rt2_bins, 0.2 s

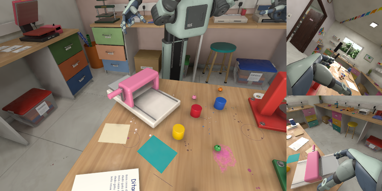R 282 -434 1087, 70 14 -70, -16 -93 -34, 81, tips 13 -11 103, 20 89 104, 5 90 105, -9 34 57. L 510 96 1108, 7 -100 -2, -99 -7 -11, 81, tips 13 10 103, 18 -89 104, 3 -89 105, -11 -90 102. Camera 961 -601 1246, -75 20 -64, 31 95 -7

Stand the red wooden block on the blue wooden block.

0 131 127 127 128 128 132 0 128 129 128 128 125 129 128 126 128 128 128 128 128 128 128 128 128 128 0 128 128 128 128 128 128 128 128 128 128 128 128
